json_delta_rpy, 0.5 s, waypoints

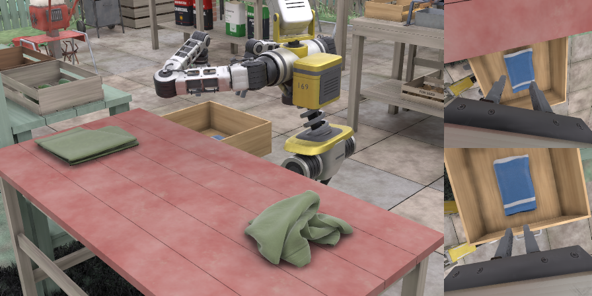R 371 -78 859, 13 30 -94, 99 -12 10, 23. L 382 177 939, 17 1 -99, 85 -51 14, 49. Base. Camera -1132 1641 1609, 63 -67 -40, -74 -68 -3

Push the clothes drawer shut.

{"right": {"position": {"x": 11.0, "y": -27.2, "z": -12.3}, "rotation": {"roll": 10.9, "pitch": 3.6, "yaw": 1.6}, "grip": 0.15}, "left": {"position": {"x": 8.7, "y": -0.7, "z": 27.5}, "rotation": {"roll": 3.3, "pitch": -0.2, "yaw": -13.8}}, "base": {"forward": 0.1, "left": 0.0, "turn_left": 0.0}}
